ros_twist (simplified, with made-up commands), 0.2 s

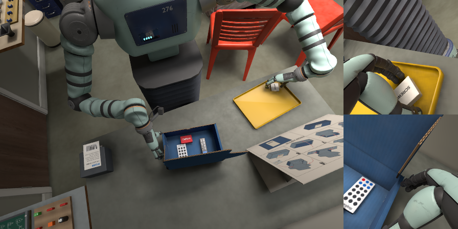R 391 -113 111, 2 27 -96, 99 -16 -3, 81, tips 13 -11 103, 18 89 104, 3 89 105. L 236 498 17, 0 0 -100, 34 94 0, 53, tips 13 -6 104, 18 -73 105, 3 -73 105. Base. Camera 555 -33 803, -38 -1 -93, 25 96 -11

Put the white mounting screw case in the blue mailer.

right_twist: {linear: {x: 0.000, y: 0.000, z: 0.000}, angular: {x: 0.00, y: 0.00, z: 0.00}}
right_gripper: {position: 0.081}
right_thumb: {thumb_x: 0.000, thumb_y: 0.000, thumb_z: 0.000}
right_index: {index_x: 0.000, index_y: 0.000, index_z: 0.000}
right_middle: {middle_x: 0.000, middle_y: 0.000, middle_z: 0.000}
left_twist: {linear: {x: 0.000, y: 0.001, z: -0.011}, angular: {x: -0.02, y: 0.01, z: 0.00}}
left_gripper: {position: 0.054}
left_thumb: {thumb_x: 0.000, thumb_y: 0.000, thumb_z: 0.000}
left_index: {index_x: 0.000, index_y: 0.000, index_z: 0.000}
left_middle: {middle_x: 0.000, middle_y: 0.000, middle_z: 0.000}
cmd_vel: {linear: {x: 0.000, y: 0.000}, angular: {z: 0.00}}
